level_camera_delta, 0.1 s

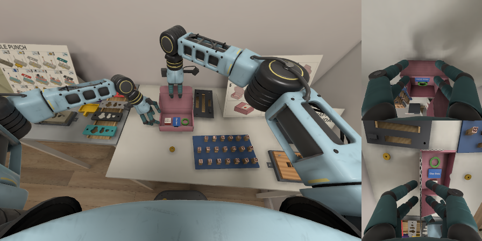R -22 403 424, 0 100 0, 1 0 -100, 14, tips 19 -15 131, 19 15 131, -19 15 131, -19 -15 131. L -129 509 364, 39 92 0, 0 0 100, 50, tips 18 33 131, 19 -33 131, -19 -34 130, -19 33 130. Base. Head 0 56. Camera 566, 0 83 56, 100 0 0

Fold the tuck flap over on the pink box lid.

R499467502500500500501t500499500i500500500m500501500r500500500 L499509500500500501501t500500500i500500500m500500501r500500500 E500499
